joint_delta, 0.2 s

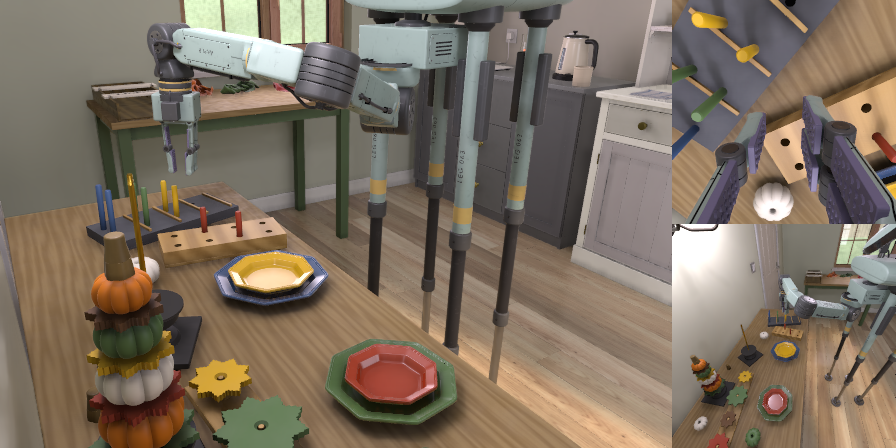R joints -32 108 79 108 71 94 57, 642 -194 162, 2 0 -100, -70 72 -2, 27. Torso joints 615. Base. Camera 1159 877 499, -61 -69 -38, -75 66 0

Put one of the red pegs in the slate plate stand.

R423482490533503505544500 B500500500
